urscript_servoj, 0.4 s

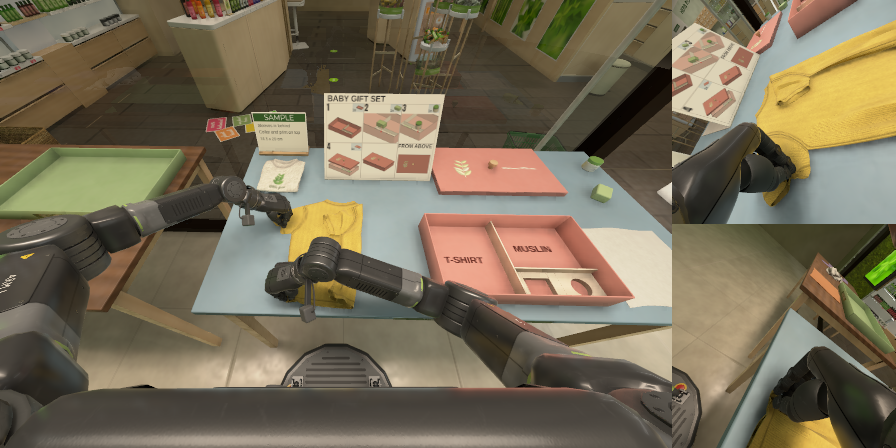R joints 36 9 -70 104 44 -68 -10, 280 133 17, 0 1 -100, 7 100 1, 0, tips 14 37 125, 21 51 126, 3 50 126, -13 47 122, -28 49 110. L joints 68 43 -89 77 100 -40 -41, 525 177 16, 1 0 -100, -46 89 0, 0, tips 13 -47 124, 22 -47 125, 4 -51 126, -13 -47 122, -27 -49 110. Torso joints 330. Base. Head 0 52. Camera 74 0 616, 60 0 -80, 0 -100 0
servoj([0.6262, 0.1657, -1.2203, 1.8067, 0.7627, -1.1887, -0.1792]) # right
rq_move(255) # right
set_thumb([0.014, 0.037, 0.125]) # right
set_index([0.021, 0.051, 0.126]) # right
set_middle([0.003, 0.050, 0.126]) # right
set_ring([-0.013, 0.047, 0.122]) # right
set_little([-0.028, 0.049, 0.110]) # right
servoj([1.1782, 0.7452, -1.5571, 1.3457, 1.7511, -0.6948, -0.7112]) # left
rq_move(255) # left
set_thumb([0.013, -0.047, 0.124]) # left
set_index([0.022, -0.047, 0.125]) # left
set_middle([0.004, -0.051, 0.126]) # left
set_ring([-0.013, -0.047, 0.122]) # left
set_little([-0.027, -0.049, 0.110]) # left
set_torso([0.330])
set_base([0.000, 0.000, 0.0000])
set_head([-0.0016, 0.9086])

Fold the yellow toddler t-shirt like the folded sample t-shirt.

servoj([0.5874, 0.2149, -1.1975, 1.8467, 0.7714, -1.1043, -0.2093]) # right
set_thumb([0.019, 0.073, 0.108]) # right
set_index([0.019, 0.031, 0.117]) # right
set_middle([0.005, 0.039, 0.120]) # right
servoj([1.2110, 0.7273, -1.5630, 1.3508, 1.7436, -0.7547, -0.7096]) # left
set_thumb([0.019, -0.075, 0.109]) # left
set_index([0.018, -0.031, 0.117]) # left
set_middle([0.005, -0.041, 0.121]) # left
